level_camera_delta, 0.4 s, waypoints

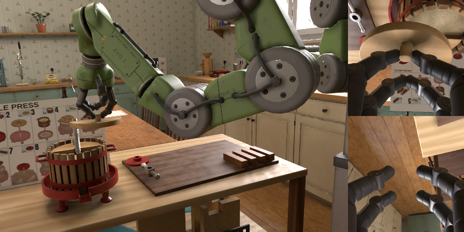R 337 132 1296, -7 91 41, -99 -1 -15, 26, tips 19 -21 146, 18 21 146, -18 21 147, -18 -21 146. L -222 143 806, -18 86 47, -93 1 -38, 8, tips 18 12 146, 18 -13 146, -18 -4 145, -18 6 145. Base. Camera 413, -1 21 98, 100 4 0

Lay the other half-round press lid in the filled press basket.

R499501501500500500501t500500501i500501501m500499500r500500500 L443547489500500500492t500474484i500539475m500536473r500465475 B500500500
